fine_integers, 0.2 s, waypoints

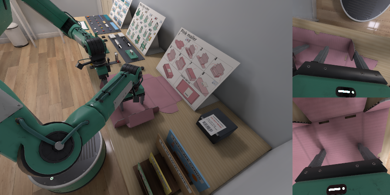R 526 -181 15, 0 0 -100, -99 -13 0, 100. L 412 -38 60, 3 -16 -99, -13 98 -16, 76. Base. Camera 421 -621 569, 26 63 -74, 94 -32 5
52568,-18065,1472,23620,-20696,29,10040,41208,-3817,6007,-2031,31044,-2501,7615,0,0,0

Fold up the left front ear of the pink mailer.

52483,-18086,-126,23603,-20675,-46,10060,41765,-6786,5506,-2058,31109,-2398,7600,2,-4,3
